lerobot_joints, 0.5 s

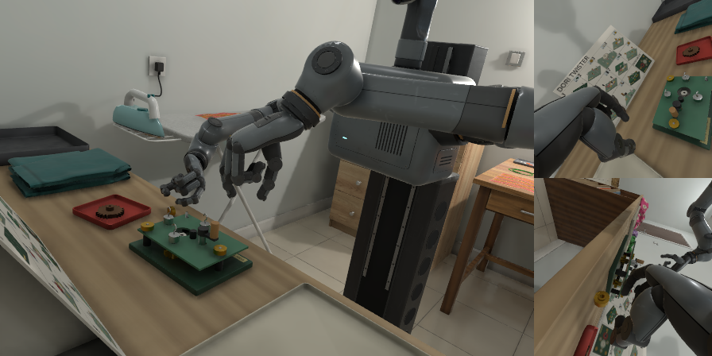R joints -27 60 7 125 124 -28 -141, 493 -288 50, 92 11 -37, -7 99 11, 20, tips 17 21 108, 26 71 109, 6 44 75, -13 40 66. L joints 77 69 -68 127 65 -64 55, 547 64 207, 0 1 -100, -89 45 0, 17, tips 16 -23 123, 26 -70 125, 6 -43 75, -13 -40 67. Torso joints 597. Camera 917 500 426, -65 -69 -32, -75 65 13
{"right_j1.pos": -27.2, "right_j2.pos": 60.4, "right_j3.pos": 7.0, "right_j4.pos": 124.6, "right_j5.pos": 123.5, "right_j6.pos": -27.8, "right_j7.pos": -140.7, "right_grip.pos": 21, "right_thumb_x.pos": 17.2, "right_thumb_y.pos": 20.8, "right_thumb_z.pos": 108.0, "right_index_x.pos": 26.2, "right_index_y.pos": 71.4, "right_index_z.pos": 109.0, "right_middle_x.pos": 5.6, "right_middle_y.pos": 43.5, "right_middle_z.pos": 74.5, "right_ring_x.pos": -13.1, "right_ring_y.pos": 39.9, "right_ring_z.pos": 66.2, "left_j1.pos": 76.5, "left_j2.pos": 69.1, "left_j3.pos": -67.9, "left_j4.pos": 127.0, "left_j5.pos": 65.4, "left_j6.pos": -64.1, "left_j7.pos": 54.7, "left_grip.pos": 18, "left_thumb_x.pos": 16.4, "left_thumb_y.pos": -22.7, "left_thumb_z.pos": 123.3, "left_index_x.pos": 25.6, "left_index_y.pos": -69.9, "left_index_z.pos": 125.0, "left_middle_x.pos": 5.6, "left_middle_y.pos": -43.4, "left_middle_z.pos": 74.7, "left_ring_x.pos": -13.1, "left_ring_y.pos": -40.1, "left_ring_z.pos": 66.6, "t1.pos": 596.6}

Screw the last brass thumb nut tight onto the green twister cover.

{"right_j1.pos": -16.8, "right_j2.pos": 79.5, "right_j3.pos": 0.7, "right_j4.pos": 121.0, "right_j5.pos": 127.0, "right_j6.pos": -34.7, "right_j7.pos": -119.5, "right_grip.pos": 21, "right_thumb_x.pos": 17.3, "right_thumb_y.pos": 20.3, "right_thumb_z.pos": 108.0, "right_index_x.pos": 25.6, "right_index_y.pos": 71.1, "right_index_z.pos": 108.9, "right_middle_x.pos": 5.6, "right_middle_y.pos": 43.5, "right_middle_z.pos": 74.6, "right_ring_x.pos": -13.3, "right_ring_y.pos": 40.2, "right_ring_z.pos": 65.8, "left_j1.pos": 76.6, "left_j2.pos": 69.1, "left_j3.pos": -67.8, "left_j4.pos": 127.0, "left_j5.pos": 65.5, "left_j6.pos": -64.1, "left_j7.pos": 54.6, "left_grip.pos": 19, "left_thumb_x.pos": 16.6, "left_thumb_y.pos": -23.0, "left_thumb_z.pos": 123.3, "left_index_x.pos": 26.2, "left_index_y.pos": -69.3, "left_index_z.pos": 125.0, "left_middle_x.pos": 5.6, "left_middle_y.pos": -43.4, "left_middle_z.pos": 74.9, "left_ring_x.pos": -13.2, "left_ring_y.pos": -40.0, "left_ring_z.pos": 66.7, "t1.pos": 596.3}
